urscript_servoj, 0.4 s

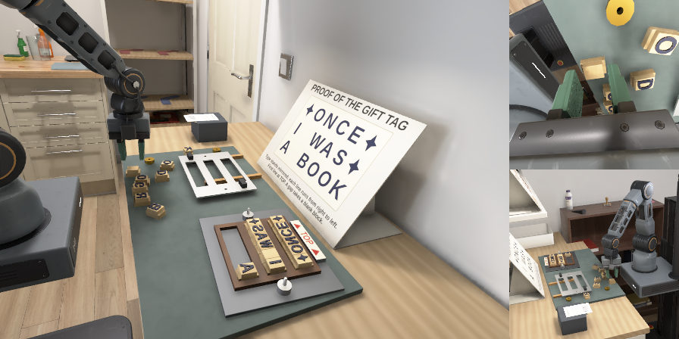R joints -29 0 136 0 44 -53, 320 145 71, 0 0 -100, 99 -14 0, 34. Torso joints 458. Base. Camera 303 -653 421, 38 81 -45, 92 -39 8
servoj([-0.5071, 0.0028, 2.3667, 0.0017, 0.7748, -0.9271])
rq_move(163)
set_torso([0.458])
set_base([0.000, 0.000, 0.0000])

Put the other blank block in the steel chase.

servoj([-0.5107, 0.0405, 2.3882, 0.0016, 0.7154, -0.9237])
set_base([0.000, 0.000, -0.0002])
